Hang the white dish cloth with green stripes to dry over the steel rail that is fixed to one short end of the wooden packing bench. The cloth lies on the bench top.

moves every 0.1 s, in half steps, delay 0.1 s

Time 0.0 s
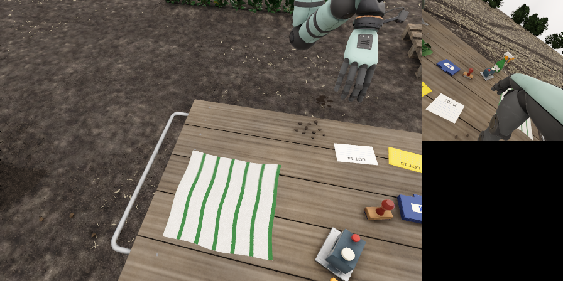C551 R597619399500600500477500403096t515488623i526605624m505606625r484606622l460602603e581626476

hold
R490500499501504496500t500503501i500497501m500496500r500496500l501497501
R474500495503510491500t500507501i499493501m500493500r501493500l501495503
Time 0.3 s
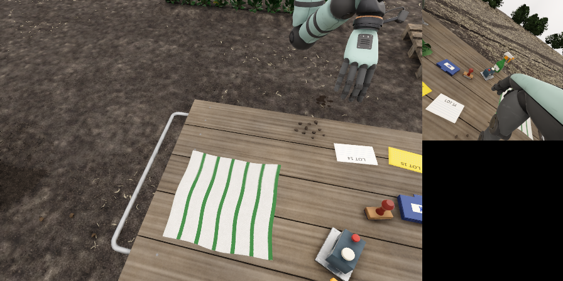C551 R597619399501600500476500403096t515488623i526605624m505606625r484606622l460602603e581626476

R456500489502518486500t500510501i499490501m500490500r501491500l501493503
R443500485502524480500t500511500i499490500m500490500r501490500l501495503
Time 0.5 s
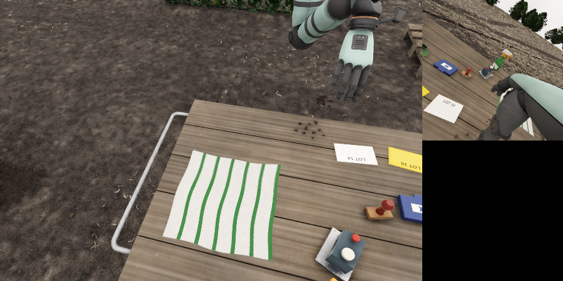C551 R594619398505600501472502404092t515493624i525599626m505601625r484600622l461598605e580626477

R436500478502526477500t500510500i499491500m500489500r501490500l501495502
R435502472501526476500t500510500i499490500m500489500r501489500l501494502
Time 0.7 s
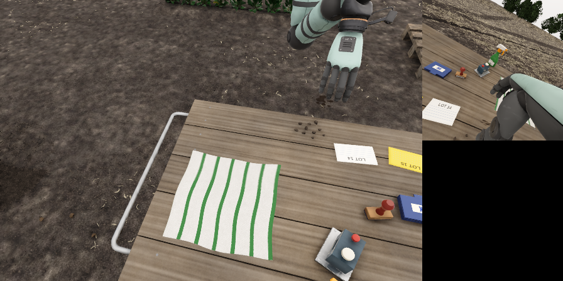C551 R587619397514599501463506407078t515500624i525593626m505594625r485594622l462594607e579626477

R432502464498526476500i499491500m500494500r500495500l502492502
R429502458496526477500t500506500i500497500m500495500r500495500l502491502
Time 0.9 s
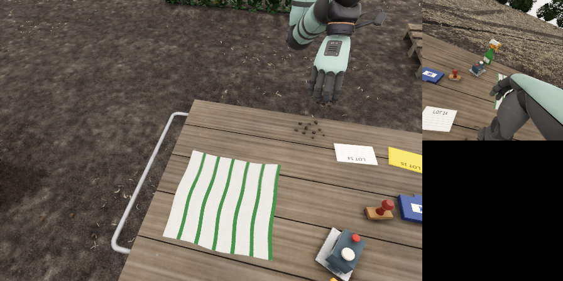C551 R582619394521598500457509410068t515505624i524588626m505588625r485589622l463592608e577626476

R428504451495526479500t499500500i500501500m500499500r500496500l501494501
R423508445494528480500t500508500i500497500m500497500
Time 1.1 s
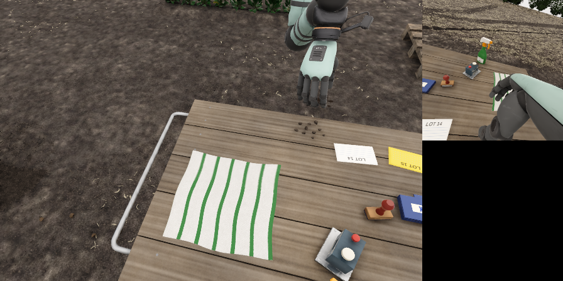C551 R575619389530595497449513415061t515509624i524584626m505586625r486586622l464586609e576626473

R420510442492530482500t500501500i500499500r500499500
R419510438492528485500t500504500i500499500r500499500
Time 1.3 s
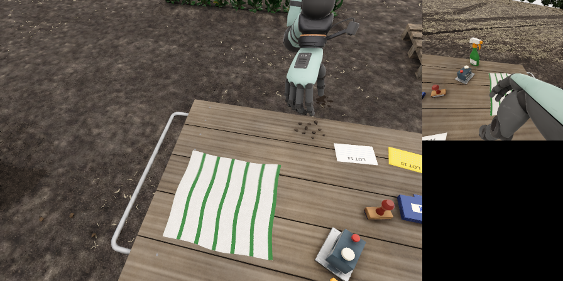C551 R564620381539592489440516422056t515512625i524583626m505584625r486583622l464583610e574625470

R419512438493528488500t500499500i500499500
R419514438493528490500t500499500
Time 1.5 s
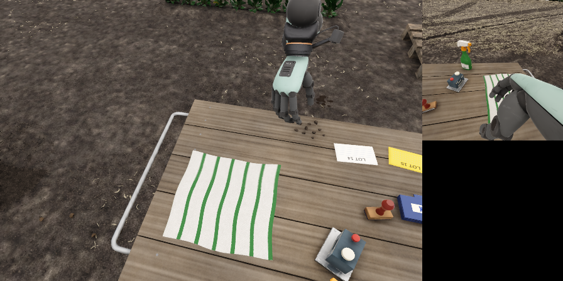C551 R555621374543589483433518428055t515513624i524583626m505583625r486583622l464583610e571623466

R419518440496528493500
R419520440496528496500
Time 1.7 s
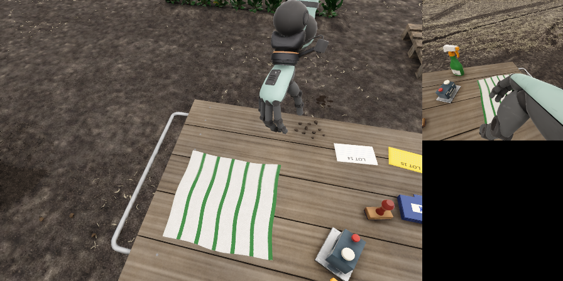C551 R546623368544587476426520435055t515512624i524582626m505583625r486582622l464583610e569622461

R419520440497528497500
R417522442499528499500
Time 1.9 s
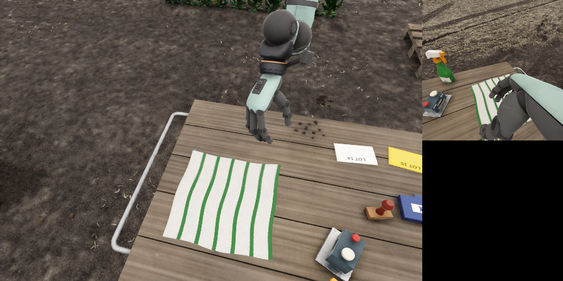C551 R537625361543585471420520443056t515512624i524582626m505583625r486582622l464583610e566619457

R428520451501524501500
R446518464503518503500e489472457
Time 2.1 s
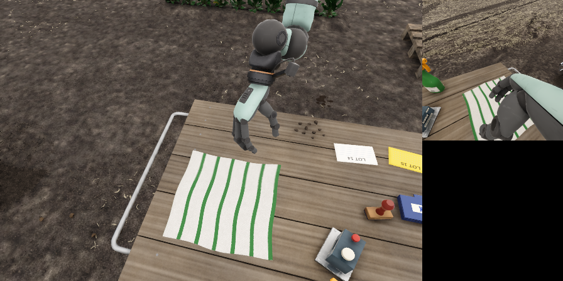C551 R530626356541585467416521450056t515512624i524582626m505583625r486582622l464583610e564616451

R457516473503516503500e491472456
R462512473502514504500
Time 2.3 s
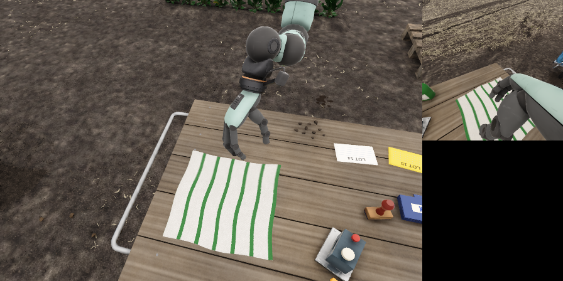C551 R524628352538586465413521456056t515512624i524582626m505583625r486582622l464583610e562613446

R452518472506516505500
R437522465510524507500
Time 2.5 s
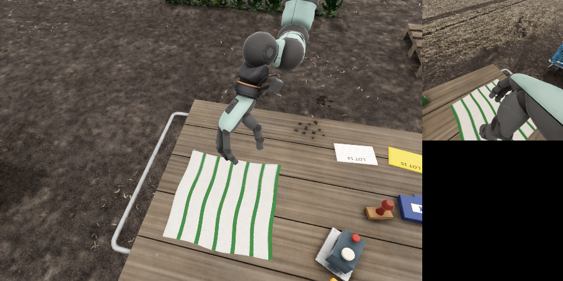C551 R518630349535587464410521463056t515512624i524582626m505583625r486582622l464583610e561611443

R431518460515528511500
R435516472517528514500
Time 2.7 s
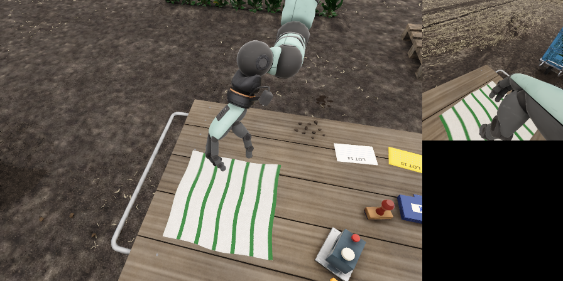C551 R510632345529589465406520473056t515512624i524582626m505583625r486582622l464583610e559606437

R447508481519524515500
R457502490522522518500
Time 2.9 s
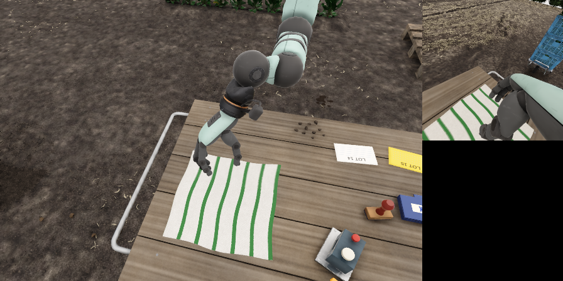C551 R503634342521593469403516484056t515512624i524582626m505583625r486582622l464583610e557599430

R467492497523520519500
R477486504523516516500
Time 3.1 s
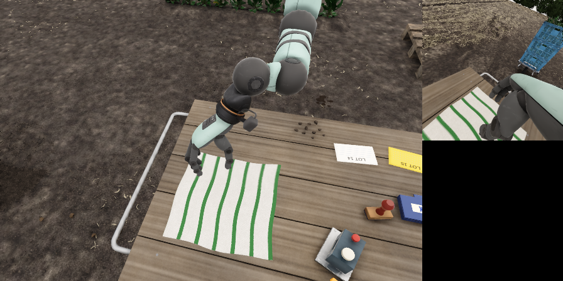C551 R499634342515595473401512490056t515512624i524582626m505583625r486582622l464583610e557592423

R485484508522512515500
R492486509516508512500
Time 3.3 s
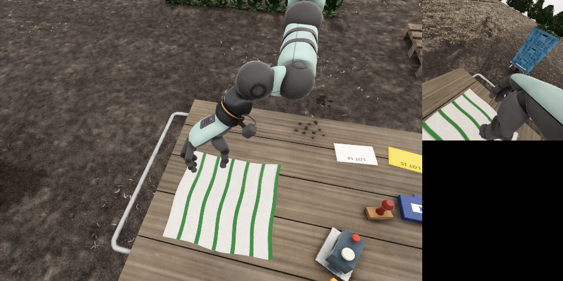C551 R496633342507598481400507498056t515512624i524582626m505583625r486582622l464583610e557584417

R496490507510506510500
R497496503
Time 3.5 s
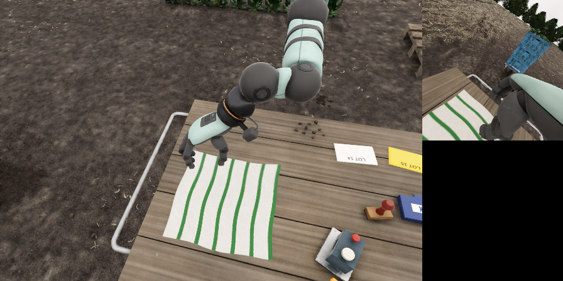C551 R495631344501599488400501502056t515512624i524582626m505583625r486582622l464583610e557578414

hold
hold
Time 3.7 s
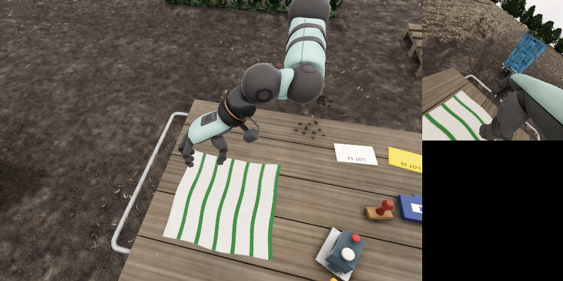C551 R494631344499599489400500503056t515512624i524582626m505583625r486582622l464583610e558576413

hold
R500506500e500504500
R500516500e500516500
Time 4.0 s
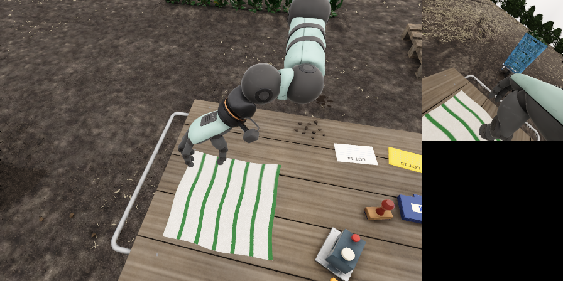C551 R494631344499599489400500503056t515512624i524582626m505583625r486582622l464583610e558576413

R501530501e500530500
R501540501e500538500
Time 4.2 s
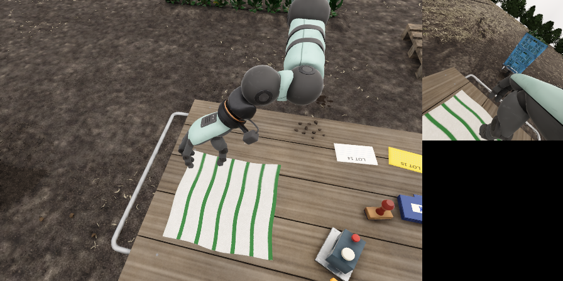C551 R494632344500599489400500503056t515512624i524582626m505583625r486582622l464583610e558578413

R500546500e500540500
R500544500e500538500
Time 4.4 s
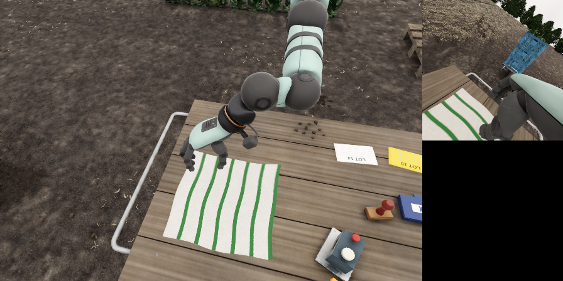C551 R495637344500599489400500503056t515512624i524582626m505583625r486582622l464583610e558582413

R500536500e500536500
R500534500e499536499
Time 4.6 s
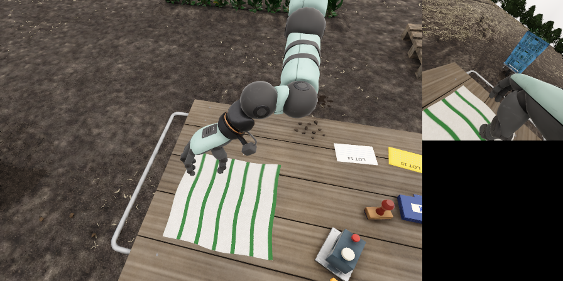C551 R495642344500599489400500503056t515512624i524582626m505583625r486582622l464583610e558586413

R500534500e499536499
R500538500e499536499
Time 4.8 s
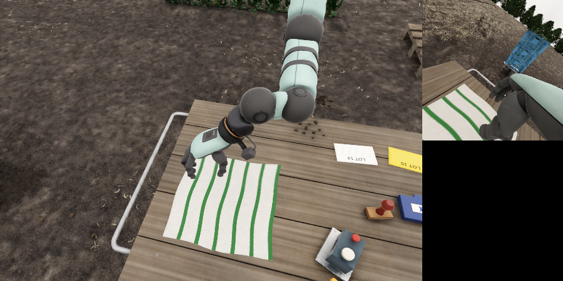C551 R495645344500599489400500503056t515512624i524582626m505583625r486582622l464583610e558590413

R500536497e499534499
R500534500e499534499
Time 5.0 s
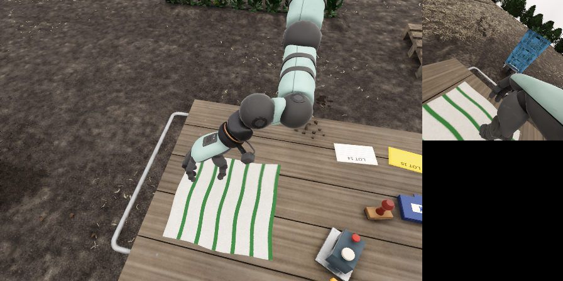C551 R495650344500599489400500503056t515512624i524582626m505583625r486582622l464583610e558595413

R500532500e499534499
R500536500e500536500
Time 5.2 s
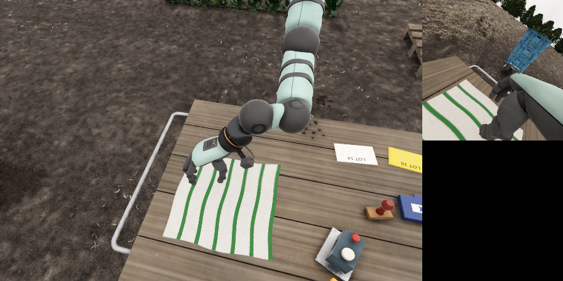C551 R495654344500599489400500503056t515512624i524582626m505583625r486582622l464583610e558598413

R500536500e500536500
R500534500e500536500
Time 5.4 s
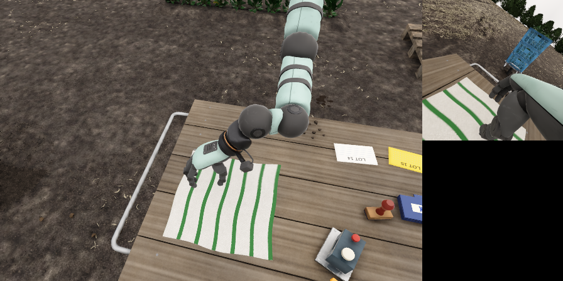C551 R495657344500599489400500503056t515512624i524582626m505583625r486582622l464583610e558602413

R500536500e499536499
R500536500e499536499
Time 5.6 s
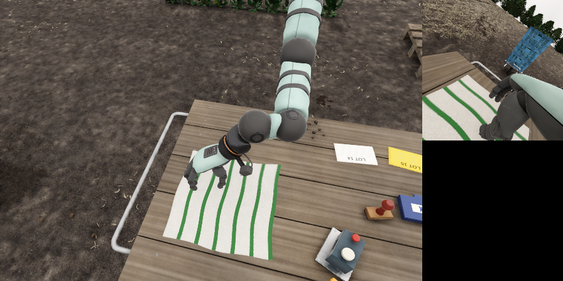C551 R495662344500599489400500503056t515512624i524582626m505583625r486582622l464583610e558606413

R500534500e499536499
R500526500e500534497
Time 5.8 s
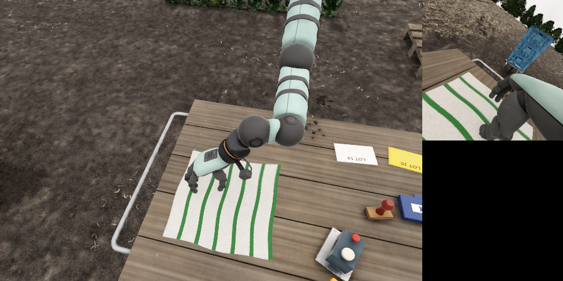C551 R495666344500599489400500503056t515512624i524582626m505583625r486582622l464583610e558610413

R500514500e500522497
hold
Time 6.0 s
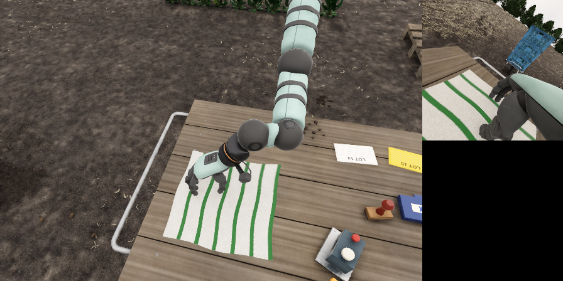C551 R495669344500599489400500503056t515512624i524582626m505583625r486582622l464583610e558614413

hold
hold
